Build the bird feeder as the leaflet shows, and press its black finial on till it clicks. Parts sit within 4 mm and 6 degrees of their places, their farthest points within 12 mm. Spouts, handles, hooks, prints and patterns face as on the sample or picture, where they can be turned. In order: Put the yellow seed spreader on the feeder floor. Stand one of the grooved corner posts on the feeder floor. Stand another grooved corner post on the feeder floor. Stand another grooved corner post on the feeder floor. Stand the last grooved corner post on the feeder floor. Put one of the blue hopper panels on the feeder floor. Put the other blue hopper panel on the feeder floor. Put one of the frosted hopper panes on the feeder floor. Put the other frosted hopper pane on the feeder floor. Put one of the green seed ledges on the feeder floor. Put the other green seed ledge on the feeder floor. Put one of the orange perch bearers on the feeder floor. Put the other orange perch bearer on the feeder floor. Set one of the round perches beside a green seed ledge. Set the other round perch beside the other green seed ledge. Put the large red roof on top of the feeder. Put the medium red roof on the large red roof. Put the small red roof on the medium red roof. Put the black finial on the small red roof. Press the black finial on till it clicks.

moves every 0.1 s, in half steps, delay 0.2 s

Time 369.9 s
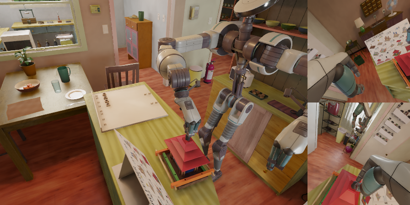C535 R542639396500600499528500404000t521545653i525570654m509554593e524585532 L602616338500600500577500563015t521467653i523417655m508446593e731581389

Rt500504499i500498499m500500498
Rt501505499i501497499m500499496
Rt501504499
Rt501505499i501496499m500500496
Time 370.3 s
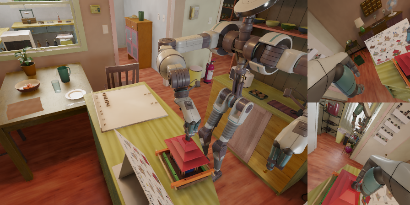C535 R542640396500600499528499404000t521545653i525570654m509554591e523586532 L602616338500600500577500563015t521467653i523417655m508446593e731581389

R497522500t500502500i500498500m500500499
R500512500t499500500i499500500m500500502
R500502500t500499500m500500503
R498494499t500499500i500501500e501484498
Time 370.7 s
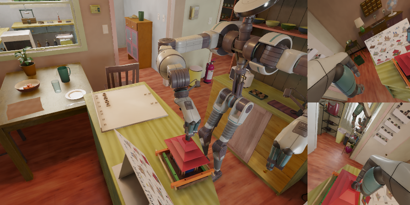C535 R542639396500600500528500404000t521545653i524570654m509554589e523586531 L602616338500600500577500563015t521467653i523417655m508446593e731581389

R499490502502500501500t500499500i500501500
Rt500498500i500502500
R502498501t500494500i499506500
Rt501491500i499510500m500500501
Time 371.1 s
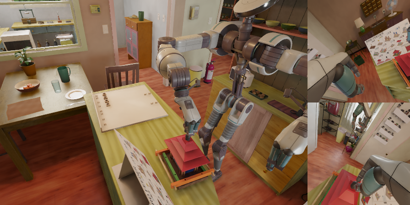C535 R542638396499600501528501404000t521544653i524571654m509554591e523583532 L602615337499600500577500563015t521467653i523417655m508446593e731581389

Rt500488500i498513500
R498502499m500500501
Rt500495500
R498502499
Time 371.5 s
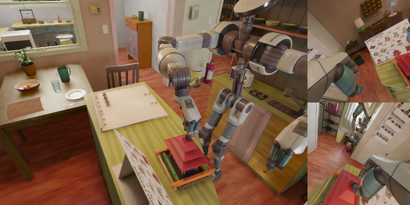C535 R542638396499600501528501404016t521532653i523584654m509554592e523583531 L602616338500600500577500563015t521467653i523417655m508446593e731581389

hold
R500504500
hold
hold
R500508500
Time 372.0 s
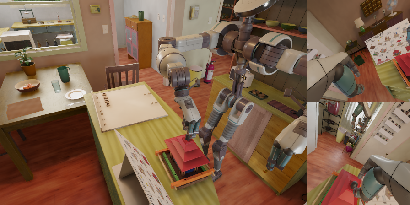C535 R542638395499600501528501404019t521531653i523585654m509554592e524583531 L602615338500600500577500563015t521467653i523417655m508446593e731581389

R500516500
R500522500
R500522500
R500520500
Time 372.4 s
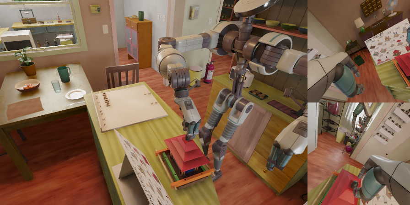C535 R542641395499600501528501404019t521531653i523585654m509554592e524585531 L602616338500600500577500563015t521467653i523417655m508446593e731581389

R500516500
hold
hold
hold
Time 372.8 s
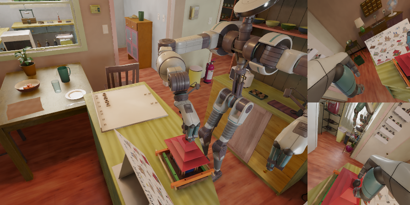C535 R542644395499600501528501404019t521531653i523585654m509554592e524587531 L602616338500600500577500563015t521467653i523417655m508446593e731581389

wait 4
Rt500503500i500498500
Rt500505500i500497500
hold
Rt500504500i500497500
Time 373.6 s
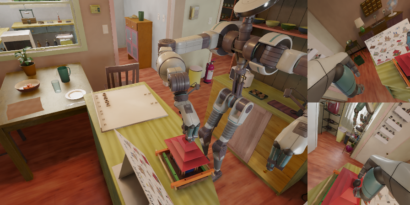C535 R542644395499600501528501404017t521532653i523585654m509554592e524587531 L602616338500600500577500563015t521467653i523417655m508446593e731581389

Rt500503500i500497500
Rt500503500i500497500
Rt500498500i500497500
R502500501t500498500i500497500
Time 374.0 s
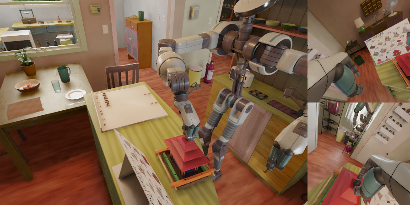C535 R542644396499600501528501404011t521536653i523581654m509554592e524587531 L602616338500600500577500563015t521467653i523417655m508446593e731581389

Ri500499500
Rt500505499i500498499
Rt501509498i501494498m500500497
Rt501512498i501491498m500499496
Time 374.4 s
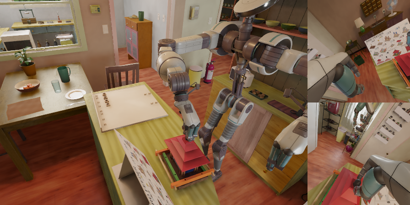C535 R542644396499600501528501404010t521536653i523579654m509554592e524587531 L602616337500600500577500563015t521467653i523417655m508446593e731581389

Rt501510498
R500500500m500500496
Rm500500496
Rm500500496
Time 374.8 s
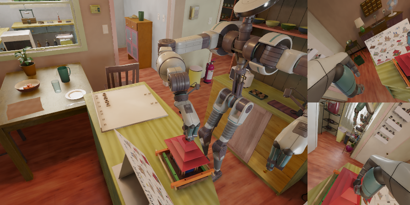C535 R542644396499600501528501404008t521538653i523579655m509553588e524587531 L602616338500600500577500563015t521467653i523417655m508446593e731581389

Rm500500496
hold
Rm500500496
R500498500
